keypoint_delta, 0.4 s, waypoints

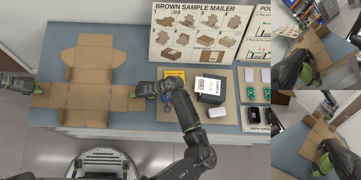R 26 1004 284, -11 99 1, -99 -11 5, 30, tips 16 16 107, 16 77 108, 6 43 74, -10 40 66, -21 39 60. L -482 1004 304, 12 99 0, -99 12 4, 29, tips 16 -16 107, 16 -78 107, 6 -43 74, -10 -40 66, -22 -39 60. Base. Camera 1014, 0 95 31, 100 0 0

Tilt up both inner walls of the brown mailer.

R500512499495500501504501501t499501500m500500500r500500500l500500500 L500512500496502499505500499t500501500i500499500m500500500r500500500l500500500 B500501500
